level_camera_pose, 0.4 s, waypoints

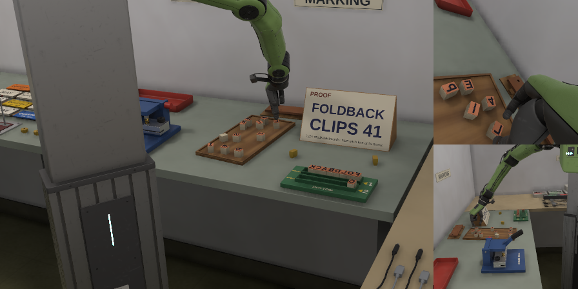R 143 751 1912, 7 100 -2, -6 3 100, 17, tips 15 25 124, 15 70 125, 6 43 74, -10 40 66. Base. Camera 813, -3 41 91, 100 6 0
R536688728507600498494503600017t500500500i500500500m500500500r500500500 B500500500

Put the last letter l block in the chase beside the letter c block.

R536691730519598500496501600015i500498500r500500499
